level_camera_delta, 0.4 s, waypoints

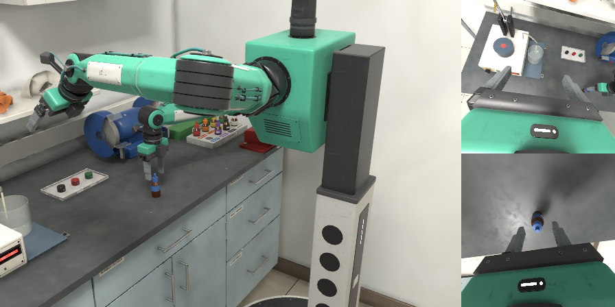R -262 742 1553, 0 100 0, 53 0 85, 58. L -445 405 1157, -59 71 39, 54 -1 84, 110. Base. Camera 832, 0 39 92, 100 -1 0

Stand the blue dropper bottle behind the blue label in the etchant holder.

R500539499500500500494 B500500500
